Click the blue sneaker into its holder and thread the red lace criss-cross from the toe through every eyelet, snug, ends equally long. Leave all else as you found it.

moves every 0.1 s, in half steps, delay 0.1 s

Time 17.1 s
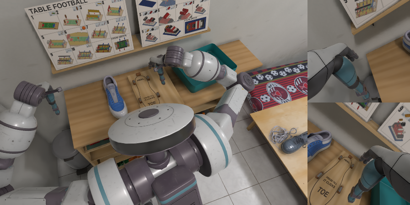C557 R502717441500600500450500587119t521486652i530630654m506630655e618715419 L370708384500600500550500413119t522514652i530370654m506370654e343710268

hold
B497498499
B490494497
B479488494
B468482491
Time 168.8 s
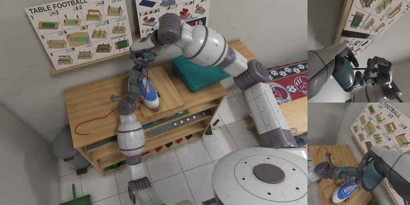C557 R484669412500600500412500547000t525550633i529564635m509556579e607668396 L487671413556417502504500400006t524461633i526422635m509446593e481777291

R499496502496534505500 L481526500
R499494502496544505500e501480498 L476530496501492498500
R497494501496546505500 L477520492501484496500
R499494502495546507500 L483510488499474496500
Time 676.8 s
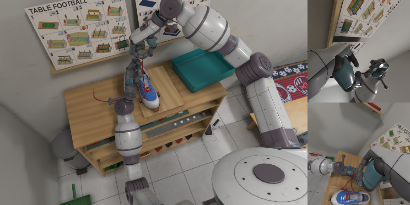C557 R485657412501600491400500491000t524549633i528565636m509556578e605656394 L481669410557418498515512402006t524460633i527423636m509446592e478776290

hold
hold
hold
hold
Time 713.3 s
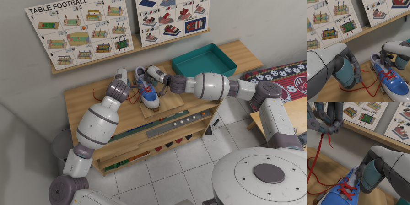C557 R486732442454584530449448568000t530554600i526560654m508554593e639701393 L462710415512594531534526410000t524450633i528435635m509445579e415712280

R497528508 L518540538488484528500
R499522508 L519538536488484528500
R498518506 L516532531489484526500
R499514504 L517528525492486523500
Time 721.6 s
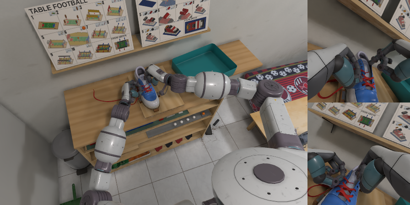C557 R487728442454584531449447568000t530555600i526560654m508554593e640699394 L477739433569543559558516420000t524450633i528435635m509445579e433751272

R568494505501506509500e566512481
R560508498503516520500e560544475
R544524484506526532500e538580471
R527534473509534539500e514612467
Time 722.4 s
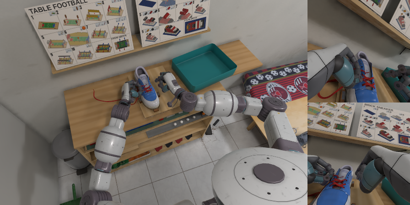C557 R504731437440560553494431572000t530555600i526560654m508554593e653725382 L477739433569543559558516420000t524450633i528435635m509445579e433751272

R507528475511530536500
R500514487
R499502497
R500502500499502502500
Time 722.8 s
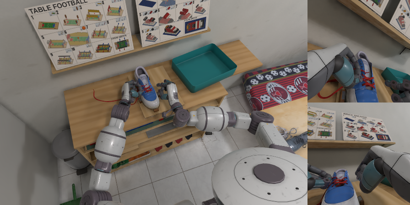C557 R506736432440541568526429566000t530555600i526560654m508554593e646743374 L477739433569543559558516420000t524450633i528435635m509445579e433751272

hold
R500500500
Lt501490495
Lt501493496i502507496m500500502
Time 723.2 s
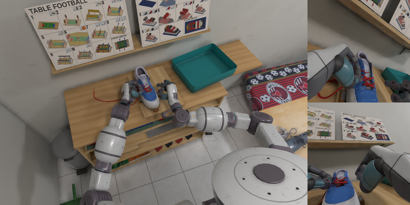C557 R506736432440541569527429566000t530555600i526560654m508554593e645744374 L477739433569543559558516420000t524450633i528435635m509445579e433751272

Lt500500498i500498498m500500507
Lt500507500i499491500m500502510
Lt499508500i498490500m500500507
Lt500508501i498491501m500500507
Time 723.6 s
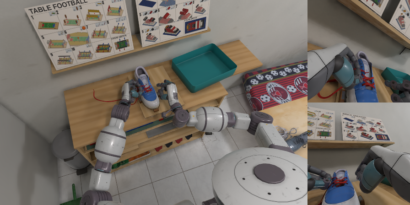C557 R506736432440541569527429565000t530555600i526560654m508554593e645744374 L477739433569543559558516420000t524454633i528430635m509446587e433751272

Lt500504500i499496500m500500505
Lt500501500i500499500m500500503
Li500501500m500500501
hold
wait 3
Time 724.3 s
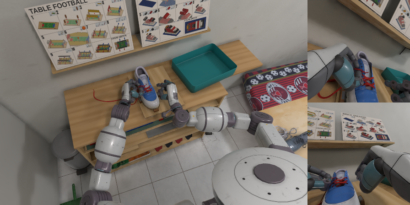C557 R506736432440541569527429565000t530555600i526560654m508554593e645744374 L477739433569543559558516420003t524459633i526425635m509446592e433751272

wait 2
L496492494
L491482488t500499500i500501500
L491476488495500509500t500498499i500502499
L498478493487502523500t500499500i500501500
L504480499482502534500
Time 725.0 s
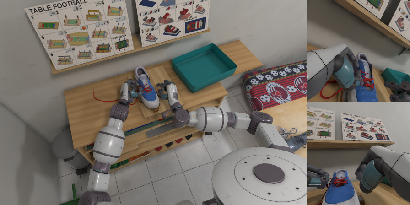C557 R506736432440541569527429565000t530555600i526560654m508554593e645744374 L476736431568545558558516420002t524458633i527425635m509446592e432750271

L508482503478502539500
L508482503477504541500
L508482503477504541500
L508484503477504541500e487440553
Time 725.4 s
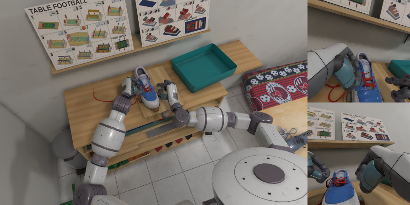C557 R506736432440541569527429565000t530555600i526560654m508554593e645744374 L477734431554569549552519417002t524458633i527426635m509446592e428740278

L509484503479504541500e493440555
L511484504479502541500e499442557
L513484505477502541500
L513486505477504541500
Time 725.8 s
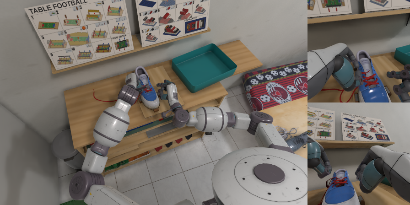C557 R506736432440541569527429565000t530555600i526560654m508554593e645744374 L478731431531588536544520413002t524458633i527426635m509446592e426728289

L509486503477504541500
L508492501484502528500
hold
L500500500
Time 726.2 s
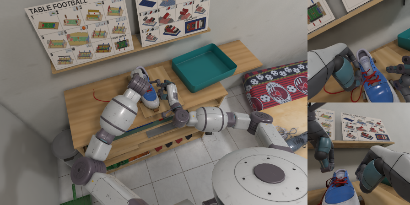C557 R506736432440541569527429565000t530555600i526560654m508554593e645744374 L479729431507597522538518409002t524458633i527426635m509446592e429719301

hold
hold
hold
L502502501
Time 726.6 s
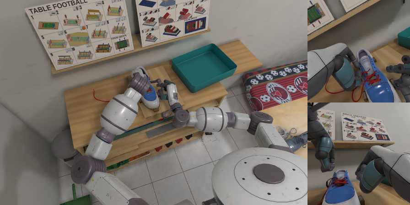C557 R506736432440541569527429565000t530555600i526560654m508554593e645744374 L479729431506598521538517409002t524458633i527426635m509446592e429718301

L502502501
hold
hold
L514506507498488506500
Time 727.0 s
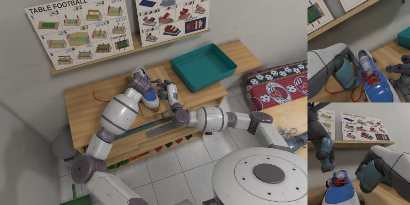C557 R506736432440541569527429566000t530555600i526560654m508554593e645744374 L479730431507598521538517409002t524458633i527426635m509446592e429719301

L529512513498474512500
L539516516497468514500
L533518514497470514500e542496553
L520518509499480510500
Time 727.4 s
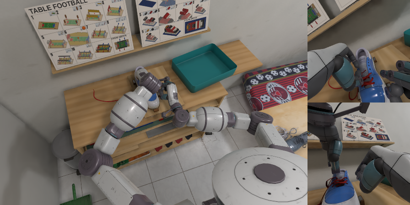C557 R506736432440541569527429565000t530555600i526560654m508554593e645744374 L484732434497598520551519416002t524458633i527426635m509446592e435719308

L508518507
L500516506
L498514506
L501510504
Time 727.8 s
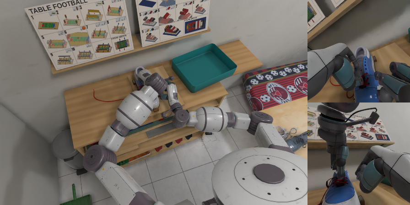C557 R506736432440541569527429565000t530555600i526560654m508554593e645744374 L485736435492598519556520419002t524458633i527426635m509446592e439719313

L501510503
L499508502
L497508501
L497506501
